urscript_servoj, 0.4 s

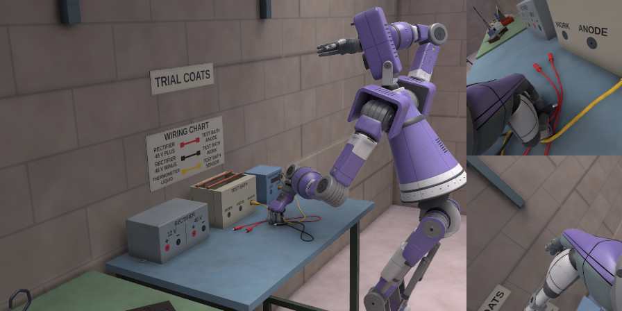R joints 35 142 46 135 -97 56 -1, 389 -90 681, 77 61 -16, 61 -79 -6, 96, tips 15 -12 123, 21 106 124, 4 106 125, -13 107 122. L joints 41 31 -42 99 1 -104 120, 451 250 -6, 14 -6 -99, -14 -99 4, 1, tips 17 -36 105, 19 -58 106, 6 -45 63, -10 -43 56. Torso joints 467. Base. Camera -595 2047 784, 55 -80 -23, -83 -56 -5
servoj([0.6140, 2.4784, 0.8098, 2.3534, -1.6940, 0.9789, -0.0214]) # right
rq_move(0) # right
set_thumb([0.015, -0.012, 0.123]) # right
set_index([0.021, 0.106, 0.124]) # right
set_middle([0.004, 0.106, 0.125]) # right
set_ring([-0.013, 0.107, 0.122]) # right
servoj([0.7087, 0.5337, -0.7286, 1.7291, 0.0193, -1.8218, 2.0945]) # left
rq_move(253) # left
set_thumb([0.017, -0.036, 0.105]) # left
set_index([0.019, -0.058, 0.106]) # left
set_middle([0.006, -0.045, 0.063]) # left
set_ring([-0.010, -0.043, 0.056]) # left
set_torso([0.467])
set_base([0.000, 0.000, 0.0000])

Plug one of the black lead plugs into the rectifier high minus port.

servoj([0.6161, 2.4773, 0.8104, 2.3523, -1.6918, 0.9795, -0.0240]) # right
servoj([0.7183, 0.5717, -0.7250, 1.7527, 0.0461, -1.8412, 2.0933]) # left
rq_move(255) # left
set_thumb([0.020, -0.054, 0.095]) # left
set_index([0.022, -0.041, 0.097]) # left
set_ring([-0.010, -0.042, 0.056]) # left
set_base([0.000, 0.000, 0.0001])
